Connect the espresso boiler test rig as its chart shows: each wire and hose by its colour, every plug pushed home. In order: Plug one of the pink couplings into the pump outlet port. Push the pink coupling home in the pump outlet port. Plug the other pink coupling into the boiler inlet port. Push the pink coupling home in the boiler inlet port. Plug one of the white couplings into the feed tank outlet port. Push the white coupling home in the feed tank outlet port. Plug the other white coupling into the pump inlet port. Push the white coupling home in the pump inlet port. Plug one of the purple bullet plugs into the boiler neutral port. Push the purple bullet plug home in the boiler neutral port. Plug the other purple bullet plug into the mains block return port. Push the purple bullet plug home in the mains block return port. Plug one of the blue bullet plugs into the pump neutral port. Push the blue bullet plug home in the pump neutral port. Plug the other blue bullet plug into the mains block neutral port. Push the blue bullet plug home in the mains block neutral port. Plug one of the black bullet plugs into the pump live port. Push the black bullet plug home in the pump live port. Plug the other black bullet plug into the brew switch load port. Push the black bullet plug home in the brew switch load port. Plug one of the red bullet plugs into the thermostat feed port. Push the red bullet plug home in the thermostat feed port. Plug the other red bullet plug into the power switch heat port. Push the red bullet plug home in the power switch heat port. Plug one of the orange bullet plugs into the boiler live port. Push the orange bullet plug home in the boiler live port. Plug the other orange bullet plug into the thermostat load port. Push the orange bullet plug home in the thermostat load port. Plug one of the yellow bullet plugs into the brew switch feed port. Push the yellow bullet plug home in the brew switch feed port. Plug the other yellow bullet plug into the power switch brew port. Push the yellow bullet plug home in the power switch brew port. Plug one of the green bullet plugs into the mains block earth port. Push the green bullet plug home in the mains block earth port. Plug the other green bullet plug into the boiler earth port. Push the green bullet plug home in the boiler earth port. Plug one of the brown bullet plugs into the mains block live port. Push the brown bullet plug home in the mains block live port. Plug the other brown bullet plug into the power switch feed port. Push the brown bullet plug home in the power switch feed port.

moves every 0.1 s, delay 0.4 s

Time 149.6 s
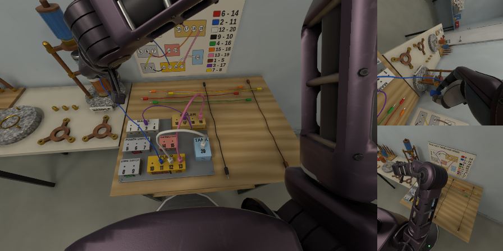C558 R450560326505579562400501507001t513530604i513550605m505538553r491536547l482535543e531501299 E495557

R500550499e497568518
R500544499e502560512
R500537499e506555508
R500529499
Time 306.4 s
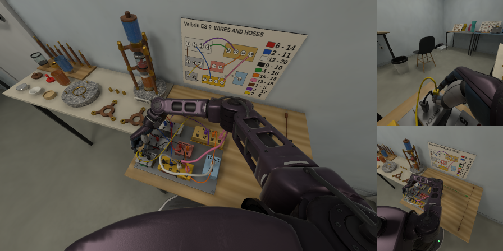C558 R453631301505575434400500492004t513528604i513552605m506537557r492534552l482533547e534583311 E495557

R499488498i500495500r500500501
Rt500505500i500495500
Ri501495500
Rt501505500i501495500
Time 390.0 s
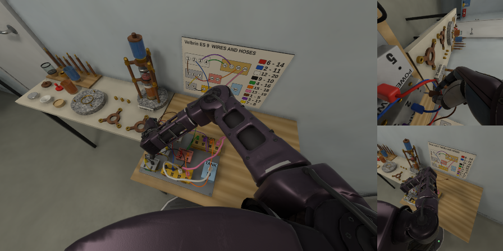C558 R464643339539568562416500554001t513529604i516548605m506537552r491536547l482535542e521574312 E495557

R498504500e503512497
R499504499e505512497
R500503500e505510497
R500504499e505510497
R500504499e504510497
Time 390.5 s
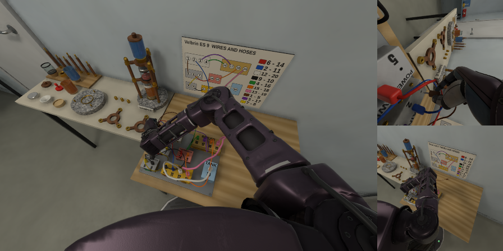C558 R463644339540568562416500554001t513529604i516548605m506537552r491536547l482535542e521574312 E495557

R499503499e504508498
hold
R500501500
hold
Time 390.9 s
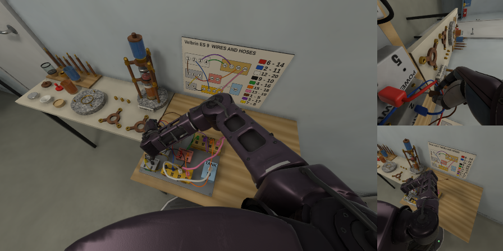C558 R463645339540567562416500554001t513529604i516548605m506537552r491536547l482535542e522579311 E495557

hold
hold
R500501499t502516494i501484493
R501502498t502517494i501483493e505506498
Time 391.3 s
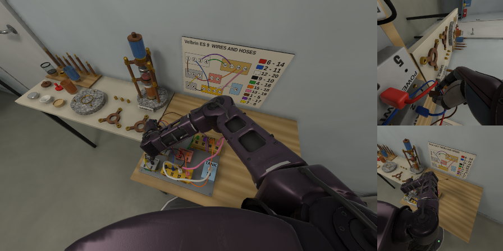C558 R463646339540567562416500554001t512529604i516548605m506537552r491536547l482535542e523581310 E495557

R502503498e507509497
R504504498i499482492e508510497
R504506498e505508497
R503506498
hold
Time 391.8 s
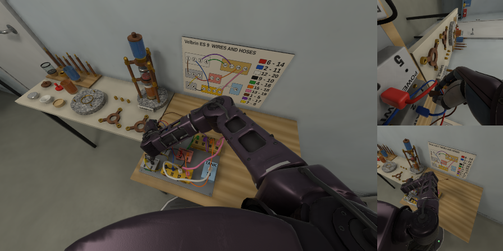C558 R463646339540567562416500554000t512530604i518548606m506537552r491536547l482535542e524582310 E495557

hold
R501503500
hold
hold
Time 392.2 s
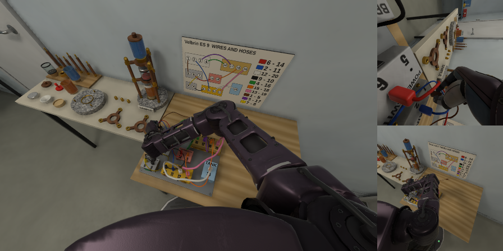C558 R464647339540567562416500554001t510530604i513549605m506537552r491536547l482535542e525585309 E495557

hold
R500500500
R500499500t503512496i502487495m500500502r500500501l500500501
R500498500t503502499i501497498m500499504r500498505l501499503
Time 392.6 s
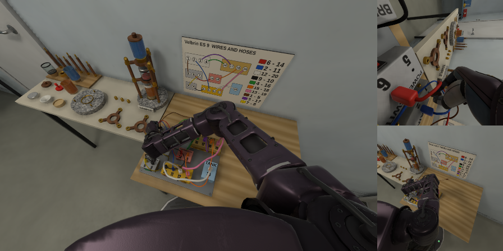C558 R464648339540567562416500554001t510530604i513548605m506537552r491536547l482535542e525585309 E495557

R500498499t502496500i500505500m500499508l501498506
R499497499t501496500i499506500m500499505r500498506l500499504
R499496499t501496500
R499492500m500500502l500500501
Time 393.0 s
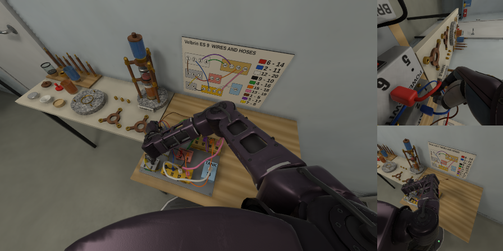C558 R464648339540567562416500554001t511529604i513549605m506537553r491536547l482535543e525585309 E495557

R500489501t500505500i500496500m499500503r500500502l501499502
R500488501t500505500
R500490501i501495500
R500494500t500504500i501495500l500500501
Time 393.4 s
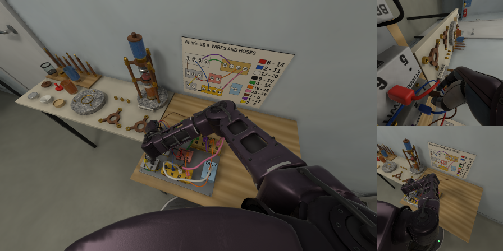C558 R464646339540567562416500554008t513525604i513554605m506536559r492534554l482534548e525584309 E495557

Ri501495500
R500500499t500503500i500495500
Rt500504500i500495499
R500502499t500504500i501495499
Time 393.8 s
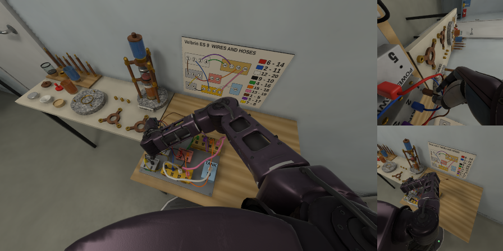C558 R464643339540567562416500554002t513529604i513550605m505536562r492533556l482533549e526582310 E495557

R500504499t500505500i501495499
R500506499t500506500
R500506498t501507499i501494498
R500507498t502508499i501493498
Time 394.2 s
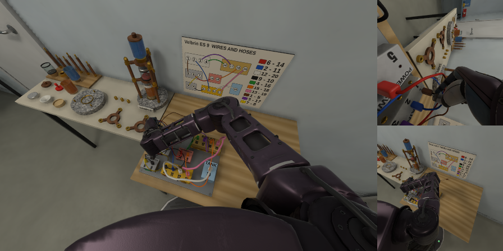C558 R464642339540567562416500554000t513532605i514545606m505536562r492534556l482533550e527582311 E495557

R500507499t504510496i501489496r500500499l500500499
R501508499t506517493i503482492m501500498r500500497l500500498
R501509499t507522489i505476488m501500497l501500498
R502510499t507522490l501500498
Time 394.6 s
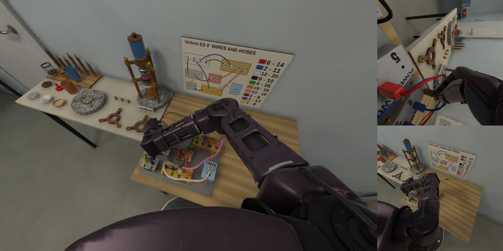C558 R464643339540567562416500554000t509535605i514545606m505536562r492534556l482533550e526583310 E495557

R502511499m500500497r500500498l501501498
Rm500500497r500500498
Rr500500498l500500498
Rm500500497r500500498l500500498
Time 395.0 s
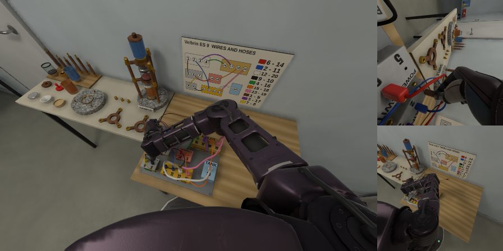C558 R464645339540567563416499554000t508538604i514543605m506536560r492534553l482533548e526584310 E495557

Rr500500498
Rm500500497r500500498l500500498
R502504500r500501498l500501498
R501501501m500501498
R501498502t506517492i504480490m500501500l500501500
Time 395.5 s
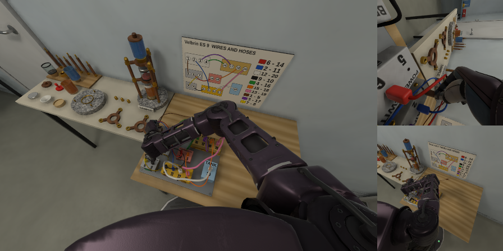C558 R464646339540567563416499554000t508538604i514543605m506536556r492533551l482533545e526585310 E495557

R501497502499500500500t505506497i501492496m500500502r500500502l501499502e500494503
R501497501t504492500i499506500m500499508r500499505l500499505
R500497501t504488501i498511500l500499503
R500496500t505488501i498513501l500500502
R500495500t503491501i498512501r500500502l500500501
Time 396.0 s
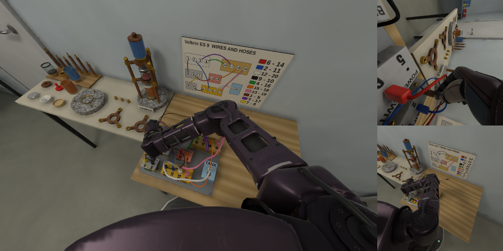C558 R464645339540567562416500554000t508538604i514542605m506537553r492534548l482534543e526584310 E495557

R498494497t501497500i499509500m500501502e496491503
R494491492i500501500l500500501e483475506
R491487487498500501500t499496500i500503500r500500501l500500501e480469507
R490484485494500504500l500500501e492478506
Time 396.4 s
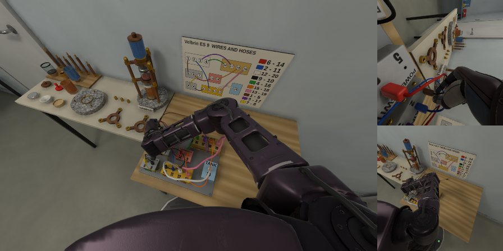C558 R464644339540568562416500554003t512527604i513550605m506536561r492533553l482533547e526583310 E495557

R492483486489500506500l500500501e508491505
R494481489486500509500t500498500l500500501e516488507
R496479492485500509500e516482508
R496478494485500510500
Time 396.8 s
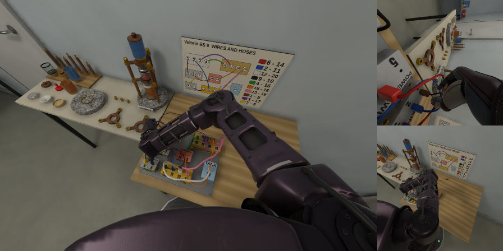C558 R463642337539568562416499554010t513524604i512557605m506537563r492533554l482533548e522576312 E495557

R497477496484500510500
R498477497484500510500
R499477498485500510500
R499478497485500510500
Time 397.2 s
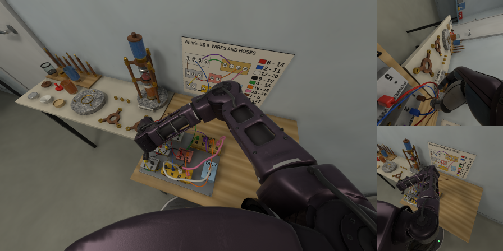C558 R460635332533579552416500554015t512520605i512559605m506537563r492533555l482533549e525570314 E495557

R502475499488503508500
R507471501493509505500e512481503
R516468505498516501500
R526472508501519499500e510474502
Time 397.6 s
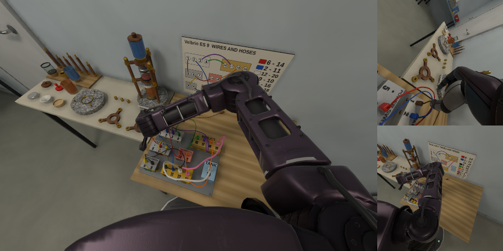C558 R459627330522592534416500554016t513520605i512559605m506537563r492533555l482533550e534565317 E495557

R536478511501520498500
R543485514502520498500
R547492515502520498500
R549495516502520497500
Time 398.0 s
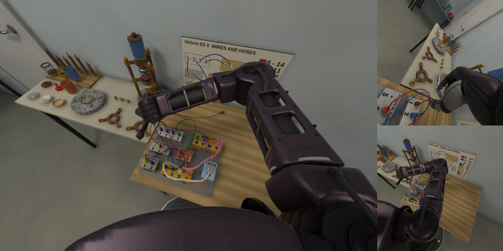C558 R461616331515597520422499562016t513520605i512559605m506537563r492533555l482533550e539559318 E495557

R551499516502519496500e504427493
R551502516502518495500e500425492
R554504518503519494500e503448491
R553511516501518494500e515489495
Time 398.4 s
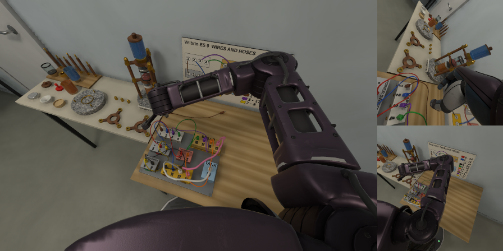C558 R477610336521596517441499581016t513520605i512559605m506537563r492533555l482533550e548554318 E495557

R552516518502516493500e515503498
R550521517502514492500e516511499
R548526516502513492500e514516500
R546530515501512491500e511519501
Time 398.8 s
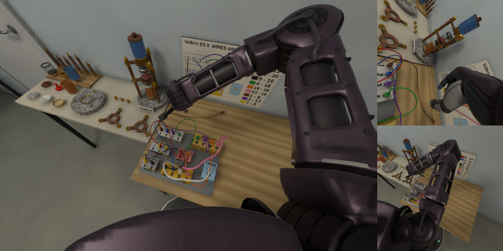C558 R497610342530594513462499593016t513520605i512559605m506537563r492533555l482533550e552533315 E495557

R545534515501511490500e507522502
R543537514501510489500e503528503
R540538513502508489500e504533502
R539539512501507489500e501534502
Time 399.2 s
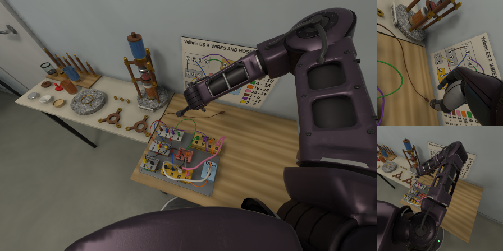C558 R517617349541591508481499598016t513520605i512559605m506537563r492533555l482533550e558536314 E495557

R537538512501506489500
R533534511501504489500
R528531509501503490500
R523527507500502492500e499529497
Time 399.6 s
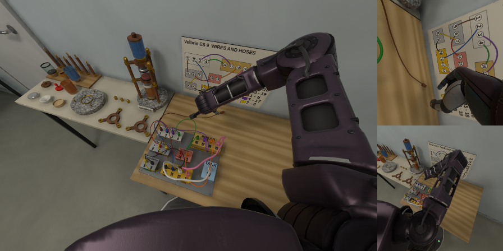C558 R535631355553585503495500600016t513520605i512559605m506537563r492533555l482533550e560546315 E495557

R517524505500501494500e500527496
R511520503500500496500e502524495
R505514501e502518496
R502507500
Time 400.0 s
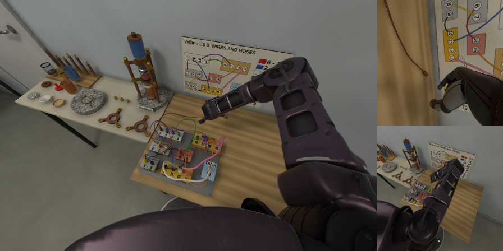C558 R547643359564577500501500600016t513520605i512559605m506537563r492533555l482533550e558558315 E495557

hold
hold
hold
hold
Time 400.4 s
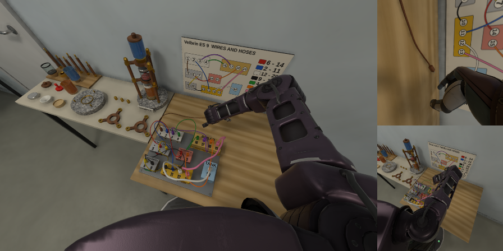C558 R554653361569572498502500600016t513520605i512559605m506537563r492533555l482533550e559568314 E495557

hold
R499498499
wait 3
R495500505500495500500e502503499
R492500511500489499500e504505498
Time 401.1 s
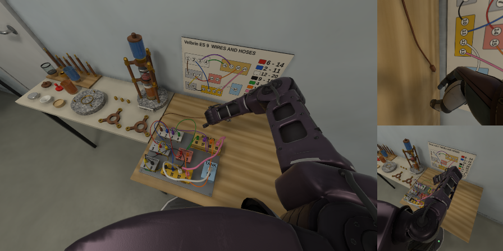C558 R554653361569572499502500600016t513520605i512559605m506537563r492533555l482533550e559568313 E495557

R489499517500484499500e506507497
R489499519500482500500e510506495
R489499519500482500500e510507495
R489499518501482500500e509507495
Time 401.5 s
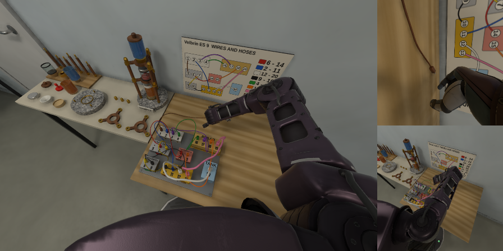C558 R553653362569572501498500600016t513520605i512559605m506537563r492533555l482533550e559568313 E495557

R490499516501484500500e508507495
R492499514501487500500e509507494
R495500508500492501500
hold
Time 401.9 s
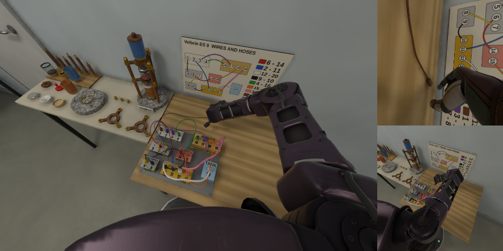C558 R549653370568572517476500597016t513520605i512559605m506537563r492533555l482533550e562571312 E495557

hold
hold
R499504499500499500500i500499500
R499509498
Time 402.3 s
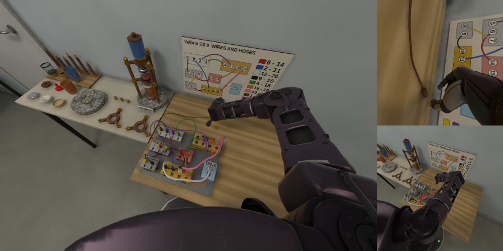C558 R546653375564572527462500592016t513520605i512559605m506537563r492533555l482533550e564573310 E495557

R499513498500498500500e500515495
R499514498e500516494
R500512499
R499509499
R499505499
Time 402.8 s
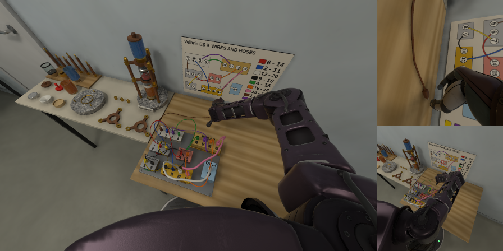C558 R546655375564572527461500592016t513520605i513558605m506537563r492533555l482533550e564574310 E495557

hold
hold
hold
Rt500505500i500495500
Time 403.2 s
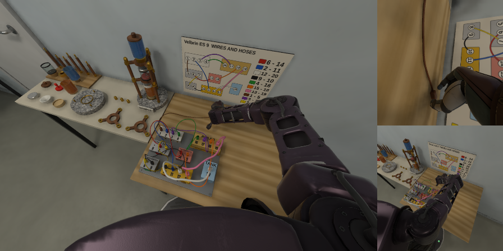C558 R546659375563572528460500591016t513520605i513558605m506537563r492533555l482533550e563579309 E495557

hold
Rt500505500i500495500
Rt500505500i501495500
Rt500505500i501495500
Rt500505500i501495500
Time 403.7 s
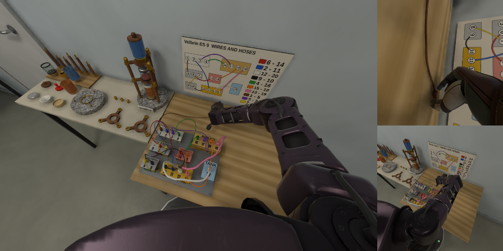C558 R546660375563572528460500591012t513522605i513556605m506537563r492533555l482533550e563580308 E495557

Rt500505500i500495500
Rt500504499i500496499m500499499
Rt501509496i502490496m500499497r500501499l501500499
Rt502515494i503485493r500500497l501500498
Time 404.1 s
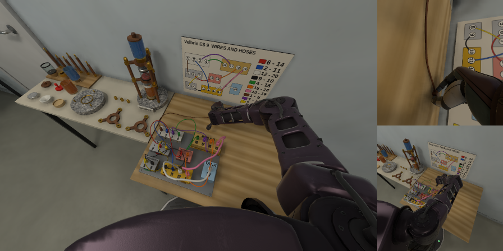C558 R546660375563572528460500591004t513527605i513550606m506537563r492533555l482533550e563580308 E495557

Rm500500497
R499500499t502515495m500500497l500500498
Ri502486495r500500498l500500498
Rm500500497r500500498
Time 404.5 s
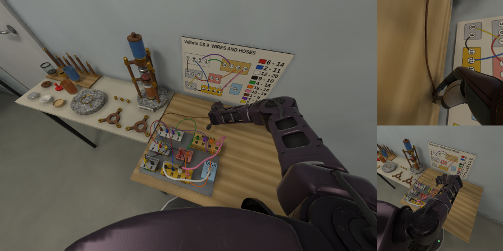C558 R546660375563572528460500591002t513528604i514548605m506536561r492534554l482533549e563580308 E495557

hold
Rt502515495m500500497r500500498l500501498
hold
hold
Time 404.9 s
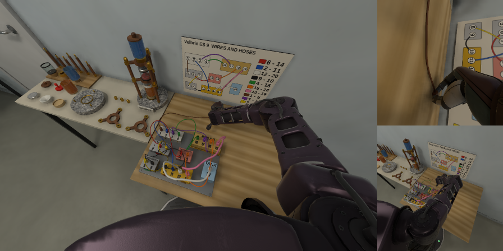C558 R546660375563572528460500591001t513529604i514548605m506536558r492533551l482533547e563580308 E495557

R498491498m500501498r500501498l500501498
R495481497
R488471493499501504500
R482466487496501509500
R474461483494502514500t503515495r499501500e520470500
